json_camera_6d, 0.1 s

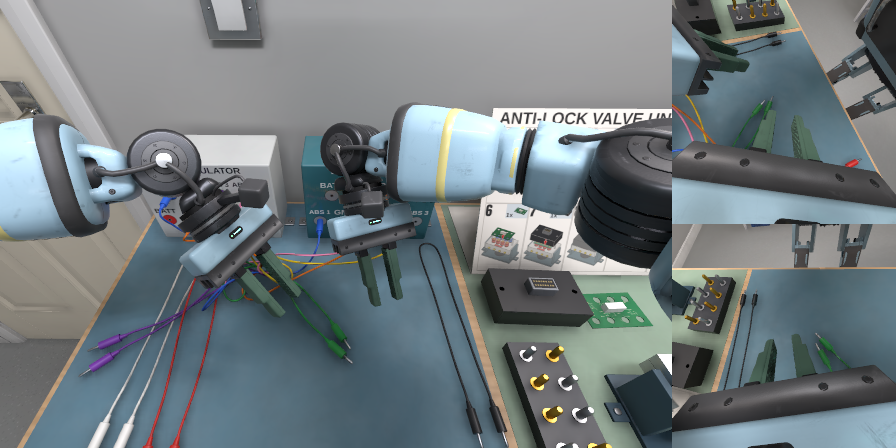R 70 99 460, 22 97 8, -95 24 -22, 23. L -69 96 416, 57 77 28, -54 61 -58, 23. Base. Head 0 46. Camera 514, 0 -70 -72
{"right": {"position": [0.070, 0.099, 0.460], "rotation": [0.232, 0.030, -0.972, -0.947, 0.236, -0.218], "gripper": 0.023}, "left": {"position": [-0.069, 0.096, 0.416], "rotation": [0.622, -0.176, -0.763, -0.540, 0.609, -0.581], "gripper": 0.023}, "base": [0.000, 0.000, 0.000], "head": [0.000, 0.800]}

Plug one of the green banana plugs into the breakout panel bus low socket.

{"right": {"position": [0.070, 0.104, 0.470], "rotation": [0.272, 0.031, -0.962, -0.928, 0.275, -0.253], "gripper": 0.023}, "left": {"position": [-0.069, 0.096, 0.416], "rotation": [0.622, -0.176, -0.763, -0.540, 0.609, -0.581], "gripper": 0.023}, "base": [0.000, 0.000, 0.000], "head": [0.000, 0.799]}
